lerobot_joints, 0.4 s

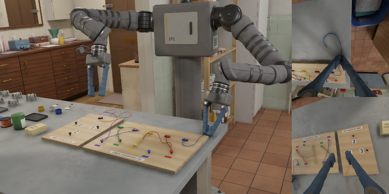R joints 101 40 -108 99 -122 72 -131, 638 -173 170, 39 9 -91, -6 -99 -13, 37. L joints 24 46 -33 113 -164 93 173, 543 261 16, 42 -16 -89, 34 94 0, 0. Camera 1582 538 487, -85 -44 -29, -44 89 -6
{"right_j1.pos": 100.9, "right_j2.pos": 39.8, "right_j3.pos": -107.9, "right_j4.pos": 98.9, "right_j5.pos": -121.9, "right_j6.pos": 72.5, "right_j7.pos": -131.3, "right_grip.pos": 30, "left_j1.pos": 23.6, "left_j2.pos": 46.2, "left_j3.pos": -33.1, "left_j4.pos": 112.9, "left_j5.pos": -164.1, "left_j6.pos": 92.5, "left_j7.pos": 172.5, "left_grip.pos": 0}

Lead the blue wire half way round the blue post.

{"right_j1.pos": 100.9, "right_j2.pos": 39.8, "right_j3.pos": -107.9, "right_j4.pos": 98.9, "right_j5.pos": -121.9, "right_j6.pos": 72.5, "right_j7.pos": -131.4, "right_grip.pos": 30, "left_j1.pos": 25.4, "left_j2.pos": 47.3, "left_j3.pos": -33.7, "left_j4.pos": 114.1, "left_j5.pos": -163.7, "left_j6.pos": 93.9, "left_j7.pos": 170.7, "left_grip.pos": 0}
